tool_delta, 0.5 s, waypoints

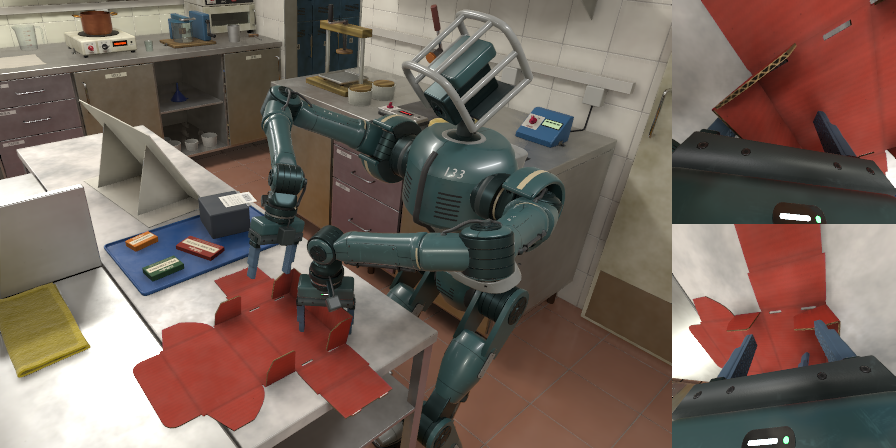R -125 657 935, -17 96 -20, 75 26 60, 81. L 1 736 845, 1 100 3, -100 1 5, 89. Base. Camera 751, 2 50 87, 100 -3 0

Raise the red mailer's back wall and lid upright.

R498424514476500495501 L501501520504498501501 B500500500
